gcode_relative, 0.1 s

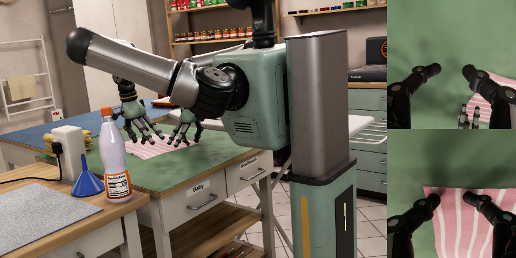R 572 -191 879, 7 -1 -100, 14 99 0, 28, tips 0 -24 145, 23 103 129, 0 22 147, -23 102 129. L 505 145 983, 0 -11 -99, 100 -1 0, 27, tips 0 23 145, 23 -103 129, 0 -21 146, -23 -103 129. Base. Camera -626 1034 1347, 67 -70 -24, -73 -67 -10

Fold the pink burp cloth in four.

T1 G91 G1 X-9.1 Y-3.9 Z0.0 A0.0 B0.0 C0.0 S31.6
